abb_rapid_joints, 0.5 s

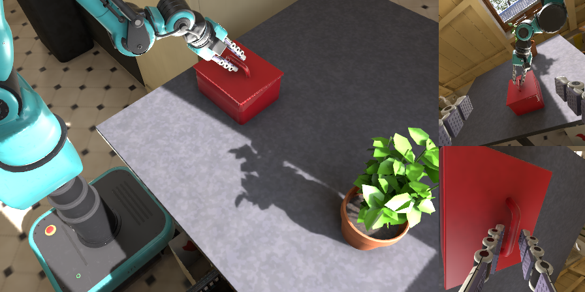R joints 15 26 154 6 54 74, 567 -300 141, 58 -7 -81, 81 0 59, 24. L joints 17 15 142 78 96 69, 455 47 354, 19 -96 -21, -94 -11 -33, 116. Torso joints 266. Camera 85 -846 783, 34 46 -82, 75 -66 -6
T_ROB_R: MoveAbsJ [15.2,26.1,153.9,6.4,54.3,74.0], vmax, fine, tool0;
T_ROB_R: g_MoveTo 23.8;
T_ROB_L: MoveAbsJ [16.9,15.0,142.1,78.0,95.8,69.0], vmax, fine, tool0;
T_ROB_L: g_MoveTo 116.0;
Set_torso [265.8];

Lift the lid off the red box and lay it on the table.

T_ROB_R: MoveAbsJ [15.3,25.5,153.2,6.4,54.3,73.9], vmax, fine, tool0;
T_ROB_R: g_MoveTo 0.0;
